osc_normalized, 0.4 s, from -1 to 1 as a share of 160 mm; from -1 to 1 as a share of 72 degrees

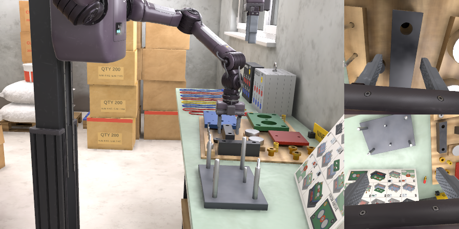R 556 -131 442, 0 0 -100, 0 100 0, 110. L 528 222 52, 0 0 -100, 100 7 0, 62. Base. Camera 470 -1227 491, -12 96 -26, 99 13 3

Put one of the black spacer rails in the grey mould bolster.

[0.000, 0.000, 0.000, 0.000, 0.000, 0.000, -1.00, -0.001, 0.001, -0.002, -0.001, 0.002, 0.000, 0.53, 0.000, 0.000, 0.000]
